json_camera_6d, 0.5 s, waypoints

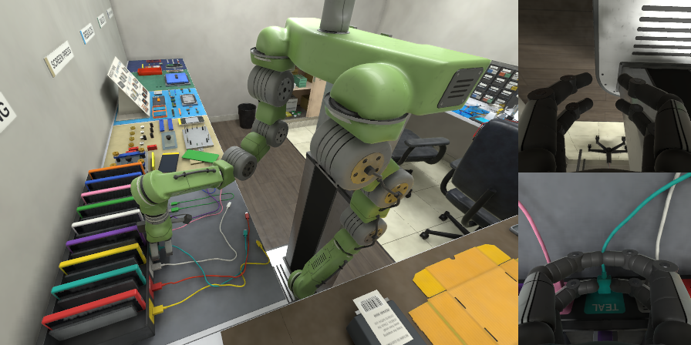R -299 239 725, -13 79 60, 34 60 -72, 0, tips 18 -7 130, 18 4 130, -18 13 129, -18 -15 129. L 198 559 965, 21 70 68, -35 -60 72, 30, tips 18 23 147, 18 -23 147, -18 -23 147, -18 23 147. Base. Camera 1495, 4 -78 -63
{"right": {"position": [-0.299, 0.239, 0.725], "rotation": [0.931, -0.104, 0.349, 0.338, 0.602, -0.724], "gripper": 0.000, "thumb": [0.018, -0.007, 0.130], "index": [0.018, 0.004, 0.130], "middle": [-0.018, 0.013, 0.129], "ring": [-0.018, -0.015, 0.129]}, "left": {"position": [0.198, 0.559, 0.965], "rotation": [-0.915, 0.387, -0.118, -0.347, -0.601, 0.720], "gripper": 0.030, "thumb": [0.018, 0.023, 0.147], "index": [0.018, -0.023, 0.147], "middle": [-0.018, -0.023, 0.147], "ring": [-0.018, 0.023, 0.147]}, "base": [0.000, 0.000, 0.000]}

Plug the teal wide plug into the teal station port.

{"right": {"position": [-0.301, 0.239, 0.724], "rotation": [0.933, -0.101, 0.346, 0.335, 0.601, -0.726], "gripper": 0.000, "thumb": [0.018, 0.010, 0.117], "index": [0.018, -0.021, 0.109], "middle": [-0.018, -0.012, 0.112], "ring": [-0.018, 0.011, 0.112]}, "left": {"position": [0.197, 0.559, 0.965], "rotation": [-0.914, 0.388, -0.117, -0.347, -0.601, 0.720], "gripper": 0.030, "thumb": [0.018, 0.023, 0.146], "index": [0.018, -0.023, 0.147], "middle": [-0.018, -0.023, 0.147], "ring": [-0.018, 0.023, 0.147]}, "base": [0.000, 0.000, 0.000]}
